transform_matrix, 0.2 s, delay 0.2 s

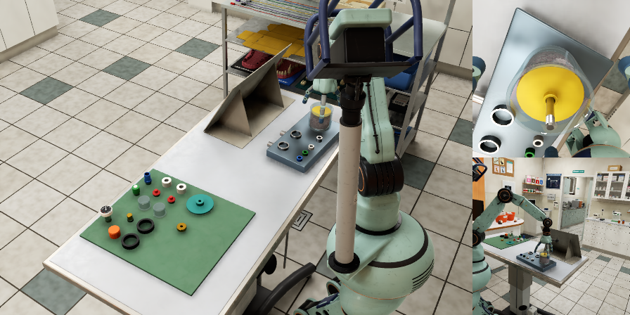R 421 -273 122, -1 0 -100, -99 -16 1, 142, tips 0 -80 147, 70 41 147, -71 41 147. Base. Camera -574 1036 1225, 58 -50 -64, -66 -75 0
matrix: 0.163 -0.987 -0.006 0.421 -0.987 -0.163 -0.005 -0.273 0.004 0.007 -1.000 0.122; gripper: 0.142; thumb: 0.000 -0.080 0.147; index: 0.070 0.041 0.147; middle: -0.071 0.041 0.147
base: 0.000 0.000 0.000

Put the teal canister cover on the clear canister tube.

matrix: 0.163 -0.987 -0.006 0.421 -0.987 -0.163 -0.005 -0.273 0.004 0.007 -1.000 0.144; gripper: 0.123; thumb: 0.000 -0.069 0.147; index: 0.060 0.035 0.147; middle: -0.060 0.035 0.147
